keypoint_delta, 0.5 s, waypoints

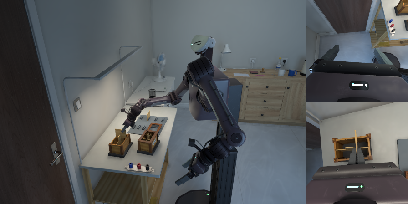R -269 894 1473, -54 84 7, 26 9 96, 3. L 97 678 745, -66 73 18, 35 8 93, 110. Base. Camera 1055, -2 41 91, 100 4 0

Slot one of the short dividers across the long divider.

R494504486507503521505499513 L500500500 B500500500
